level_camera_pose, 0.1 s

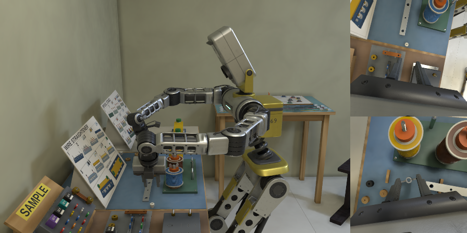R -119 660 1622, 39 91 14, 34 0 -94, 40. L -97 586 1158, 2 91 42, 100 0 -4, 35. Base. Camera 733, -1 28 96, 100 2 0
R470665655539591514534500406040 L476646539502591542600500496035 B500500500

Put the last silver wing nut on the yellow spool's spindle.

R476654657539591516538500408032 L476647539
